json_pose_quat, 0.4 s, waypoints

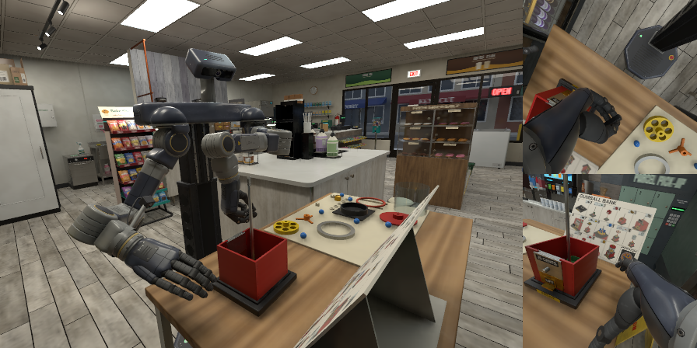R 455 -397 974, 17 50 -85, 96 11 26, 96, tips 15 -33 110, 21 126 110, 4 127 112, -12 127 108, -30 122 87. L 390 -142 1036, 23 75 -62, 21 58 78, 8, tips 15 -35 124, 24 -58 125, 6 -58 125, -10 -43 56, -22 -41 51. Base. Camera 895 -628 1314, -66 72 -22, 74 67 -4
{"right": {"position": [0.455, -0.397, 0.974], "rotation": [0.097, -0.618, -0.737, -0.255], "gripper": 0.096, "thumb": [0.015, -0.033, 0.110], "index": [0.021, 0.126, 0.110], "middle": [0.004, 0.127, 0.112], "ring": [-0.012, 0.127, 0.108], "little": [-0.030, 0.122, 0.087]}, "left": {"position": [0.390, -0.142, 1.036], "rotation": [0.057, 0.145, 0.888, 0.432], "gripper": 0.008, "thumb": [0.015, -0.035, 0.124], "index": [0.024, -0.058, 0.125], "middle": [0.006, -0.058, 0.125], "ring": [-0.010, -0.043, 0.056], "little": [-0.022, -0.041, 0.051]}, "base": [0.000, 0.000, 0.000]}

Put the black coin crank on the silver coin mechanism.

{"right": {"position": [0.455, -0.396, 0.974], "thumb": [0.015, -0.033, 0.109]}, "left": {"position": [0.369, -0.183, 1.026], "rotation": [0.183, 0.310, 0.784, 0.505], "gripper": 0.000, "thumb": [0.016, -0.047, 0.120], "index": [0.023, -0.052, 0.123], "middle": [0.005, -0.053, 0.122], "little": [-0.021, -0.041, 0.051]}}
